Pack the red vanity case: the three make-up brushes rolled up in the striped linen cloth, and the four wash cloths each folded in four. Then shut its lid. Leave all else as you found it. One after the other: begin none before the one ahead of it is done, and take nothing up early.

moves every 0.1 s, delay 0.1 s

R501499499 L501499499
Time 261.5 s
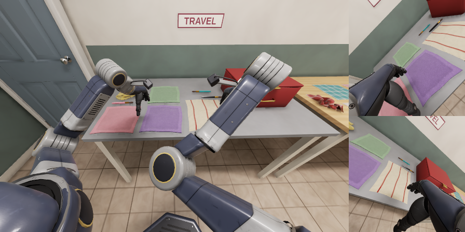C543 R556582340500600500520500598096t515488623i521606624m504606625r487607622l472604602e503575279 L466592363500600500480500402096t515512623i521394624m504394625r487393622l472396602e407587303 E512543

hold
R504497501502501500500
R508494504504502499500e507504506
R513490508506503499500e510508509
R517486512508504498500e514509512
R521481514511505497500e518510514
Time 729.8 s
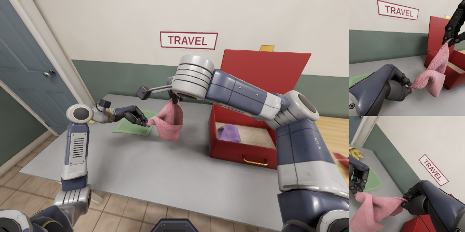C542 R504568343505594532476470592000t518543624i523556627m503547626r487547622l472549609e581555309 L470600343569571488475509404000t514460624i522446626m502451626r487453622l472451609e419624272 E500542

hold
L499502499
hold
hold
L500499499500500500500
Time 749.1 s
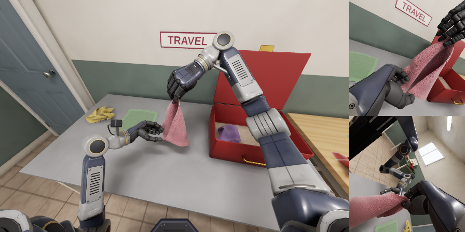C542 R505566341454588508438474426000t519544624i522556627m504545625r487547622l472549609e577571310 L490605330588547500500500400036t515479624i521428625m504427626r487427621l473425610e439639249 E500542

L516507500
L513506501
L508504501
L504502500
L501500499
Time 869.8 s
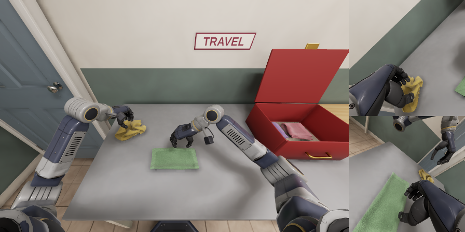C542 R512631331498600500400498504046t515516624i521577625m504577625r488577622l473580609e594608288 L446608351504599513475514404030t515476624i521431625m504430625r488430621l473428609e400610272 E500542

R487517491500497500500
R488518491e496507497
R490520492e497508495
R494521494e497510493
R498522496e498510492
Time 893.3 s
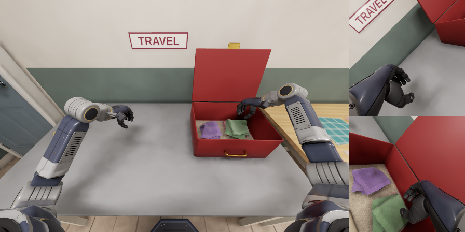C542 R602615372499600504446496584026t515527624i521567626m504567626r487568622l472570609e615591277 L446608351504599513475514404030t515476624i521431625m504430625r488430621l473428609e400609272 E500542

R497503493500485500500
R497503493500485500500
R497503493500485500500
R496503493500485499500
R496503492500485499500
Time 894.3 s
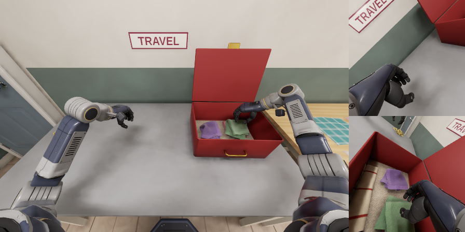C542 R599620365498600504409497541026t515527624i521567626m504567626r487568622l472570609e612589283 L446608351504599513475514404030t515476624i521431625m504430625r488430621l473428609e400609272 E500542

R497507493500485499500
R497508494501485499500
R497509494501485500500
R498510494500485500500
R498510495500485500500
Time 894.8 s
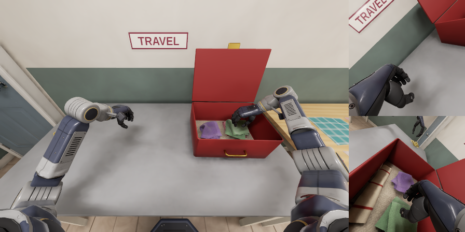C542 R597626362497600504401497512026t515527624i521567626m504567626r487568622l472570609e609587288 L446608351504599513475514404030t515476624i521431625m504430625r488430621l473428609e400610271 E500542

R498510496500486499500
R499512497500491499500
R499515497500496500500
R500519497
R500521498
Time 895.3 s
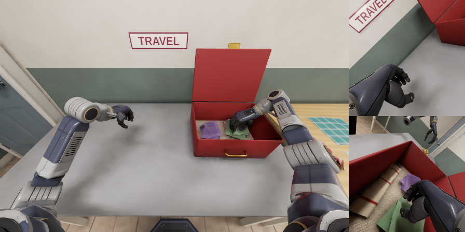C542 R597634361497600503400497498026t515527624i521567626m504567626r487568622l472570609e605587291 L446608351504599513475514404030t515476624i521431625m504430625r488430621l473428609e400610271 E500542

R499518498
R499512499
R500505499
hold
hold
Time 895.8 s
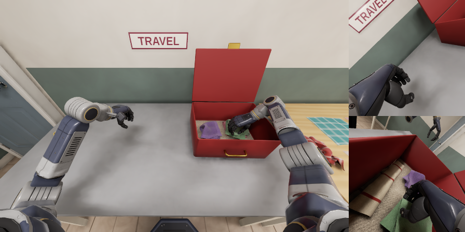C542 R597640361497600503400497498025t515527624i521567626m504567626r487568622l472570609e604589291 L446608351504599513475514404030t515476624i521431625m504430625r488430621l473428609e400610271 E500542

hold
R499499498500499500500
R498500499500499497500
R498502499500500493500
R497503499501500490500
R497503499501500489500
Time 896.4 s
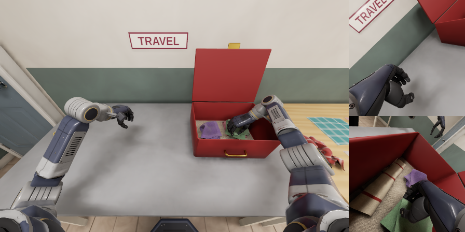C542 R597641361506600504400506497025t515527624i521567626m504567626r487568622l472570609e605591289 L446608351504599513475514404030t515476624i521431625m504430625r488430621l473428609e400610271 E500542

R497502499500500492500
R499501499500500496500
hold
hold
hold
hold
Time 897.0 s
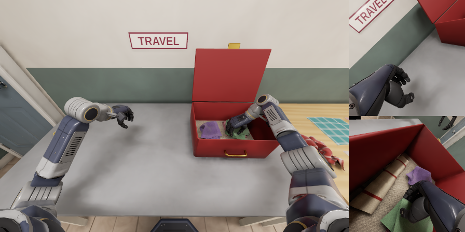C542 R597642361514599504401514497025t515527624i521567626m504567626r487568622l472570609e605591289 L446608351504599513475514404030t515476624i521431625m504430625r488430621l473428609e400610271 E500542

R498500499t500504500i500494500m500495500r500495500l500495500
R497500499
R497500499i500494500m500494500r500495500l500495500
R498499499t500504501i500494500m500494500r500495500l501495500e501497501
R497499499t500503500i500494500m500494500r500495500l500495500
R497499499t500504500i500494500m500494500r500495500l500495500
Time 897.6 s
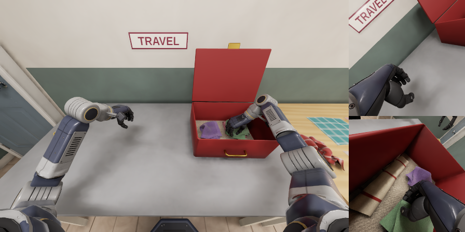C542 R595642361514599504401514497014t515531625i521559626m504560626r487561622l472563609e606591289 L446608351504599513475514404030t515476624i521431625m504430625r488430621l473428609e400609272 E500542

R497500499t500506500i500493500m500494500r500495500l500495500
R498500499500500501500t500505500i500494500m500494500r500495500l500495500
R497500499t500506500i500493499m500494500r500495500l500495500
R497500499t500507499i500493498m500493499r500495500l500495500
Rt500509499m500493499r500495500l501495500
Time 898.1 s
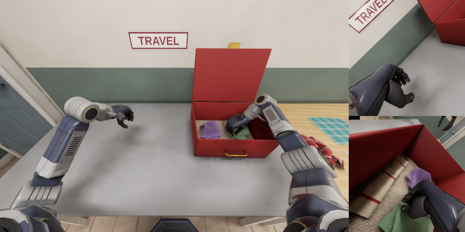C542 R594642361513599504401513497003t515534626i522552626m504553627r487554622l472555609e606591289 L446608351504599513475514404030t515476624i521431625m504430625r488430621l473428609e400609272 E500542

Rt501512496i499492497m500495497r500494500l501494500
Rt502521493i498488495m501493496
Rt503528489i497484493m501491495
hold
hold
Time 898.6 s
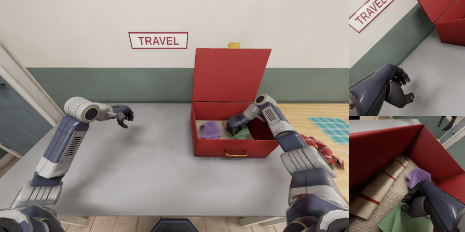C542 R594642361513599504401513497000t516536626i525550625m504550626r487547622l473549609e605591289 L446608351504599513475514404030t515476624i521431625m504430625r488430621l473428609e400609272 E500542

Ri494487495
hold
hold
hold
R499497499501501500500
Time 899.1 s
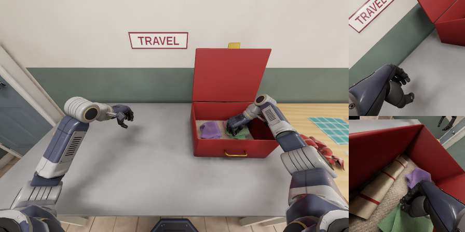C542 R594642361513599504401513497000t516536626i526547625m504550626r487547622l473549609e606591289 L446608351504599513475514404030t515476624i521431625m504430625r488430621l473428609e400609272 E500542

R499495499501502501500
R498493499500503502500
R497492500500504502500
R496494501500504502500
R495496501500505502500
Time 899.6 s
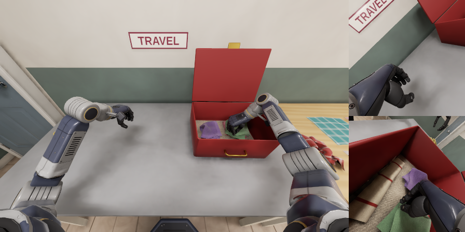C542 R593639362511599503401511503000t516536626i526547625m504550626r487547622l473549609e606592288 L446608351504599513475514404030t515476624i521431625m504430625r488430621l473428609e400609272 E500542

R494497502501506502500
R493498502501506503500
R493498502500507503500
R493499502500507503500
R494501502501506503500
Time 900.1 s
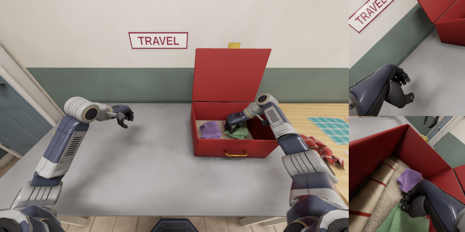C542 R589638363506600503401506515000t516536626i526547625m504550626r487547622l473549609e606594286 L446608351504599513475514404030t515476624i521431625m504430625r488430621l473428609e400609272 E500542

R495502502501505504500
R496502501501504504500
R497502500500503503500
Rt502527489
hold
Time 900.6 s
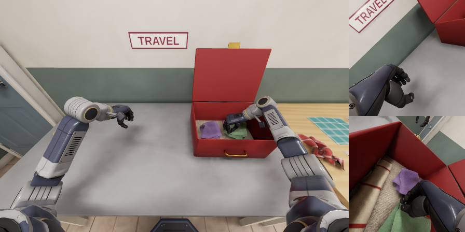C542 R587640364501600503402500522000t516536626i526547625m504550626r487547622l473549609e606597285 L446608351504599513475514404030t515476624i521431625m504430625r488430621l473428609e400609272 E500542

R499499500501500500500
hold
hold
R501497498
R502494499
R503491500
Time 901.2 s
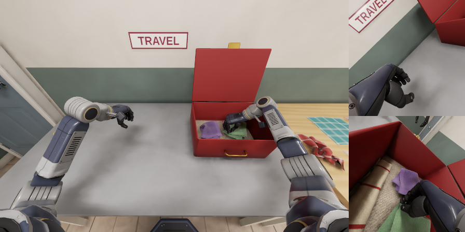C542 R587639364501600504402500522000t516536626i526547625m504550626r487547622l473549609e606596285 L446608351504599513475514404030t515476624i521431625m504430625r488430621l473428609e400609272 E500542

R502490500
R501491500
R500492500
R499492501500501500500
R497493502500503501500
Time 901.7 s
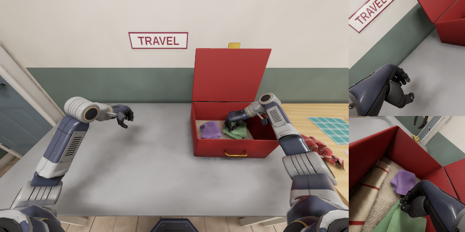C542 R588634365501600504403500522000t516536626i526547625m504550626r487547622l473549609e606594286 L446608351504599513475514404030t515476624i521431625m504430625r488430621l473428609e400609272 E500542

R494495502501505502500
R492496502501505502500
R493498501500504502500e501499499
R494500500500503501500e501499499
R496503499
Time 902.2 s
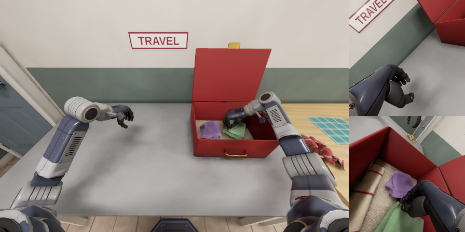C542 R585633367498600504405497530000t515536626i526547625m504550626r487547622l473549609e607595285 L446608351504599513475514404030t515476624i521431625m504430625r488430621l473428609e400609272 E500542

R496506499501501500500
R497508499
R498510499500501500500
R499509499
R499507499
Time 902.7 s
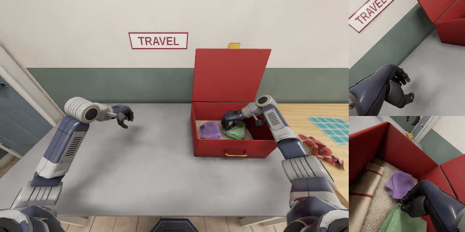C542 R583637367498600505405497532000t515536626i526547625m504550626r487547622l473549609e606598284 L446608351504599513475514404030t515476624i521431625m504430625r488430621l473428609e400610272 E500542

hold
hold
hold
Rt502524490i494492496m500494496r500502500l499502500
R500498499t501511495i495500499m500503498r500508500l498508501
Rt500497498i497513501m500511499r499516500l499515501
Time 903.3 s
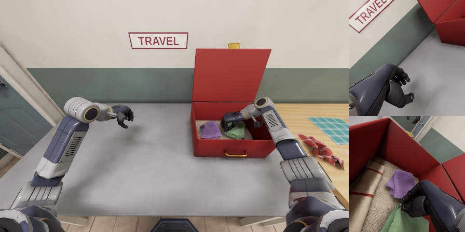C542 R583639367498600505405497532000t515536625i525547625m504550626r487547622l473549609e606598284 L446608351504599513475514404030t515476624i521431625m504430625r488430621l473428609e400610272 E500542

R500498498499500500500t501492499i499518501m501515500r500517500l500518500
Rt502490500i499519500m501515500
R500499499i499513499m500508500r501506500l501506499
Rt500497500i499504499l501502500
Ri500499500r500501500
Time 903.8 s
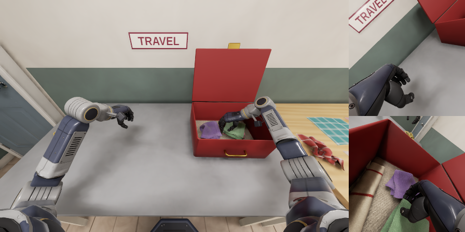C542 R583638367498600504405497532026t515527624i521568625m504567625r488566622l472568609e606598284 L446608351504599513475514404030t515476624i521431625m504430625r488430621l473428609e400610271 E500542

Rt500501500m500499500l500501500
hold
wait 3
R500493499
R500486499501501500500
R500480499501502500500
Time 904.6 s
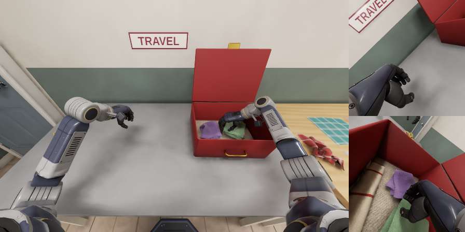C542 R583636367498600504405497532024t515527624i521566625m504566625r487567622l472569609e606597284 L446608351504599513475514404030t515476624i521431625m504430625r488430621l473428609e400610271 E500542

R499477498500503501500
R499474499500506501500
R498474500500509501500
R497474501500512502500
R495473501499513502500e506493497
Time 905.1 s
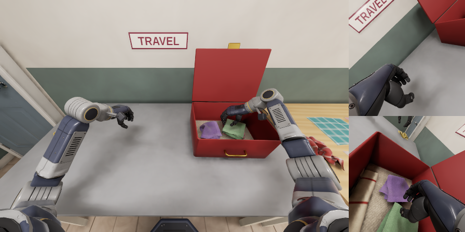C542 R583623367497600505410495543024t515527624i521566625m504566625r487567622l472569609e609595283 L446608351504599513475514404030t515476624i521431625m504430625r488430621l473428609e400610271 E500542

R495474501499514502500
R494476502500514502500
R495478501500514502500
R496480500500514501500
R496482499500514500500
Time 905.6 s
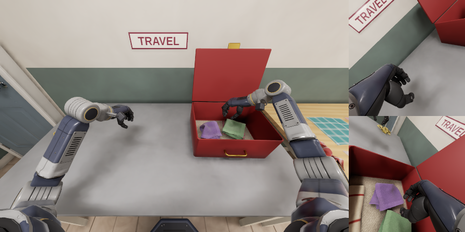C542 R580610368495600505425493565024t515527624i521566625m504566625r487567622l472569609e612592281 L446608351504599513475514404030t515476624i521431625m504430625r488430621l473428609e400609272 E500542

R496484499500514500500
R496485498500514500500
R496486498500514500500e505494497
R497487499500515501500
R498489499500514501500
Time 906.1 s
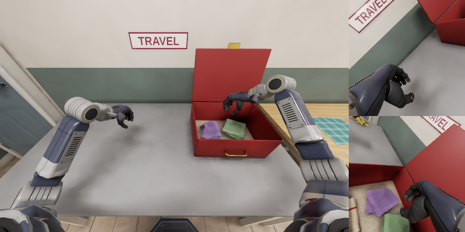C542 R578602368496600506445493583024t515527624i521566625m504566625r487567622l472569609e614590280 L446608351504599513475514404030t515476624i521431625m504430625r488430621l473428609e400609272 E500542

R498492499500511500500
R498495499500507500500
R499497499500504500500
R500499499
hold
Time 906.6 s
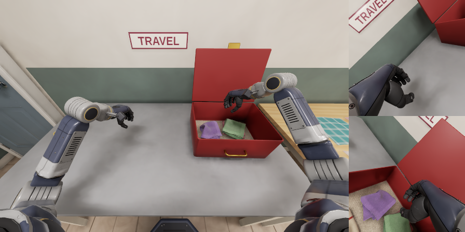C542 R577599368497600507459492591024t515527624i521566625m504566625r487567622l472569609e614589280 L446608351504599513475514404030t515476624i521431625m504430625r488430621l473428609e400609272 E500542

hold
hold
R496501498500496500500
R491504497500492499500
R487507497499488499500
R485509497498486499500
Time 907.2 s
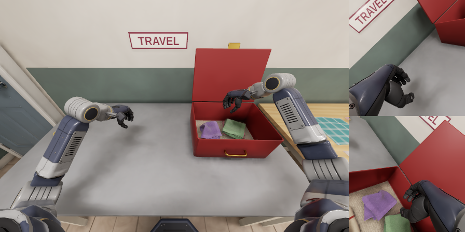C542 R575600368497600506452493587024t515527624i521566625m504566625r487567622l472569609e613590281 L446608351504599513475514404030t515476624i521431625m504430625r488430621l473428609e400609272 E500542

R484509496499485499500
R484510496499484499500
R485510496499484498500e494499507
R486511496499485498500e494498508
R486511496499485499500e493500508
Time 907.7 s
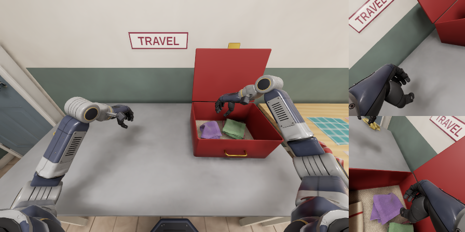C542 R567606366499600503428497569024t515527624i521566625m504566625r487567622l472569609e610591284 L446608351504599513475514404030t515476624i521431625m504430625r488430621l473428609e400610271 E500542

R486512496498485499500
R487512496499485499500
R487513496499485499500
R487513496499485498500
R487514496499485498500
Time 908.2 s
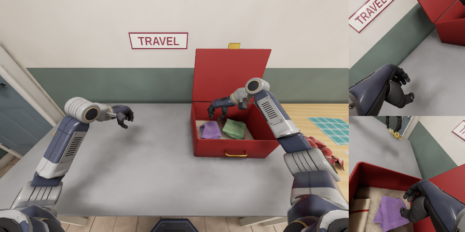C542 R559614365500600500411500545024t515527624i521566625m504566625r487567622l472569609e605592289 L446608351504599513475514404030t515476624i521431625m504430625r488430621l473428609e400610271 E500542

R486515496500484498500
R486515495500484498500
R488515495499485498500
R489516496499485498500
R490517496500485498500
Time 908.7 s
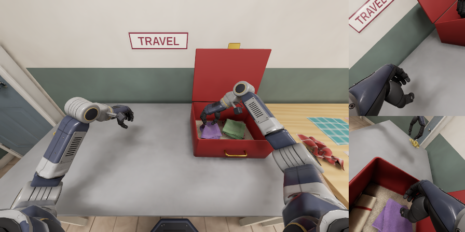C542 R553621363504600499402504520024t515527624i521566625m504566625r487567622l472569609e601593293 L446608351504599513475514404030t515476624i521431625m504430625r488430621l473428609e400610271 E500542

R493517497500486498500
R497518498500490499500e493499506
R498519498500494499500
R500520498
R500520498500499500500
